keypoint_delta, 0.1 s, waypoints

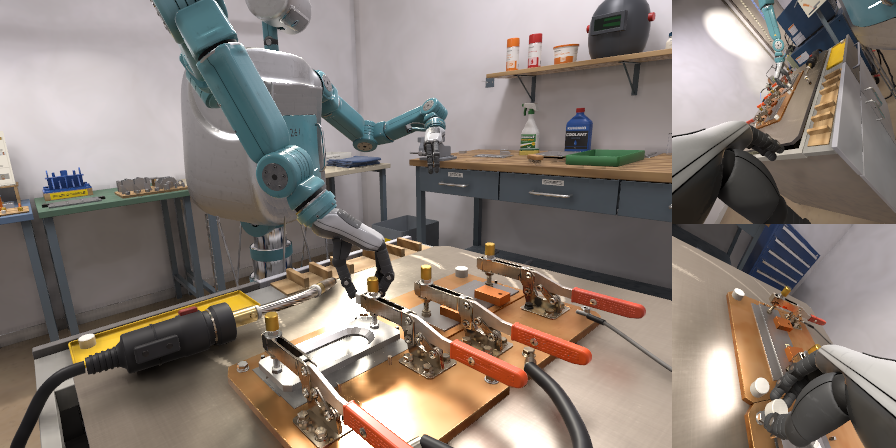R 26 263 610, 0 100 0, 98 0 -19, 15, tips 15 32 124, 24 60 125, 6 63 125. L 287 165 1279, -3 98 -17, 16 18 97, 96, tips 15 12 123, 21 -106 124, 4 -106 125. Base. Camera 1119, -1 24 97, 100 6 0

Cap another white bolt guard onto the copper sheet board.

R501515501514501498486501504t501517494i499494498m500490496 L499500500501500500502500500 B500500500
